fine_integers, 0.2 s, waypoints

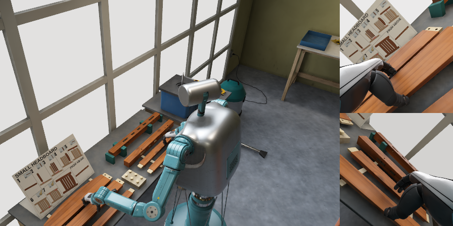R 354 -150 91, -1 0 -100, 100 0 -1, 57, tips 15 11 124, 21 83 126, 4 83 125. L 450 504 55, 0 0 -100, -100 0 0, 64, tips 15 -8 125, 20 -86 126, 4 -86 125. Base. Camera -385 1175 1474, 40 -70 -59, -84 -53 6
35425,-15041,9142,-22216,-22187,89,5723,1528,1055,12425,2107,8252,12560,418,8304,12486,44964,50406,5534,-22162,22258,48,6359,1519,-758,12469,2048,-8592,12553,385,-8644,12513,0,0,0

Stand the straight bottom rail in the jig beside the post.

35414,-15052,9135,-22199,-22223,90,5718,1546,1036,12424,2103,8275,12561,419,8347,12571,44993,50409,6013,-22161,22257,47,4890,1737,-4596,11669,2002,-6011,12165,421,-7171,12233,7,0,0
